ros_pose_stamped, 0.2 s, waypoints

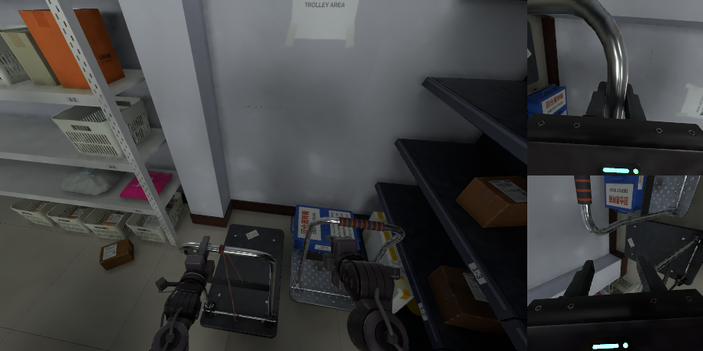R 450 -189 872, 70 0 -71, -71 0 -70, 60. L 522 187 797, 98 -3 -20, 20 -2 98, 23. Base. Head 0 40. Camera 136 0 1416, 76 0 -65, 0 -100 0
right_pose: {position: {x: 0.4502, y: -0.1890, z: 0.8720}, orientation: {x: -0.653, y: 0.655, z: -0.268, w: 0.270}}
right_gripper: {position: 0.0597}
left_pose: {position: {x: 0.5218, y: 0.1873, z: 0.7969}, orientation: {x: 0.559, y: 0.535, z: 0.445, w: 0.452}}
left_gripper: {position: 0.0227}
base: {forward: 0.0000, left: 0.0000, turn_left: 0.000}
head: {pan: -0.001, tilt: 0.702}

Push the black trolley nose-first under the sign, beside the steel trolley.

right_pose: {position: {x: 0.4507, y: -0.1890, z: 0.8716}, orientation: {x: -0.653, y: 0.655, z: -0.268, w: 0.270}}
left_pose: {position: {x: 0.5513, y: 0.1855, z: 0.7973}, orientation: {x: 0.556, y: 0.535, z: 0.445, w: 0.454}}
left_gripper: {position: 0.0000}
base: {forward: -0.0001, left: 0.0000, turn_left: 0.000}
